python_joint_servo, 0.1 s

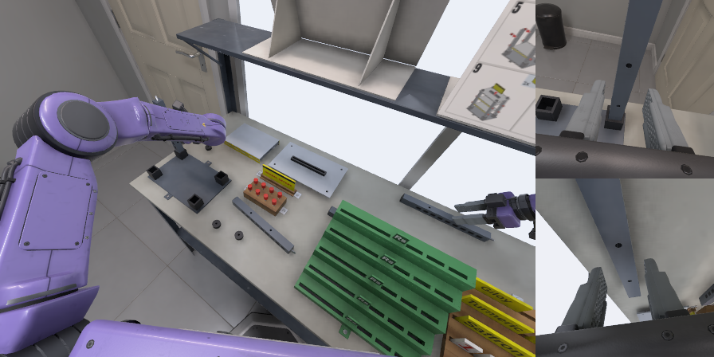R joints 71 75 91 54 -23 -85 -68, 512 -565 55, 27 48 -83, -87 50 0, 42. L joints 116 16 25 75 -89 -85 -30, 687 380 174, 46 79 -41, 87 -50 0, 43. Torso joints 739. Base. Head 6 52. Camera 125 7 649, 62 6 -78, 10 -99 0
right.servo_j([1.242, 1.311, 1.587, 0.944, -0.408, -1.490, -1.192])
right.gripper.move(0.042)
left.servo_j([2.019, 0.280, 0.444, 1.309, -1.548, -1.475, -0.530])
left.gripper.move(0.043)
torso.move(0.739)
base.move(0.000, 0.000, 0.000)
head.move(0.100, 0.900)

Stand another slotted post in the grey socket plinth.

right.servo_j([1.196, 1.269, 1.567, 0.914, -0.391, -1.422, -1.256])
left.servo_j([2.021, 0.281, 0.444, 1.312, -1.549, -1.476, -0.529])
